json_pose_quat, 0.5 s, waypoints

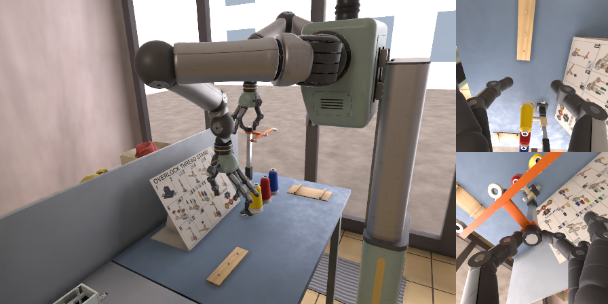R 422 -100 396, 5 -1 -100, 58 82 2, 21, tips 0 -20 144, 23 78 145, 0 18 146, -23 77 145. L 357 201 247, 0 0 -100, 100 1 0, 54, tips 0 37 145, 23 -102 129, 0 -35 147, -23 -103 129. Base. Camera -131 943 701, 51 -80 -33, -85 -52 -5
{"right": {"position": [0.422, -0.100, 0.396], "rotation": [0.025, 0.302, 0.953, 0.004], "gripper": 0.021, "thumb": [0.000, -0.020, 0.144], "index": [0.023, 0.078, 0.145], "middle": [0.000, 0.018, 0.146], "ring": [-0.023, 0.077, 0.145]}, "left": {"position": [0.357, 0.201, 0.247], "rotation": [0.003, -0.705, -0.709, 0.000], "gripper": 0.054, "thumb": [0.000, 0.037, 0.145], "index": [0.023, -0.102, 0.129], "middle": [0.000, -0.035, 0.147], "ring": [-0.023, -0.103, 0.129]}, "base": [0.000, 0.000, 0.000]}

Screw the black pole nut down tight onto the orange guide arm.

{"right": {"position": [0.422, -0.100, 0.400], "rotation": [0.025, 0.303, 0.953, 0.003], "gripper": 0.006, "thumb": [0.000, 0.003, 0.133], "index": [0.023, 0.079, 0.145], "middle": [0.000, -0.016, 0.127], "ring": [-0.023, 0.078, 0.145]}, "left": {"position": [0.357, 0.201, 0.246], "index": [0.023, -0.103, 0.130]}}
